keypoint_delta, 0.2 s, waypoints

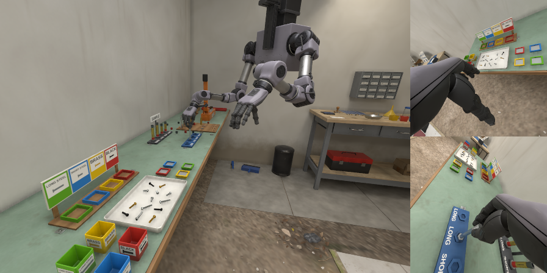R -99 354 1322, -5 100 -2, -51 -4 -86, 6, tips 15 34 124, 21 55 126, 5 54 125, -11 40 63, -27 38 57. L 161 181 739, 0 100 0, 88 0 47, 96, tips 15 12 123, 26 -105 124, 5 -106 125, -16 -106 122, -40 -102 103. Base. Camera 464, 1 31 95, 100 -2 0

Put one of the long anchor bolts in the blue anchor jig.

R500502499496500495502500505t500503499i500497499m500500500r500500499l500500500 L500500500 B500500500
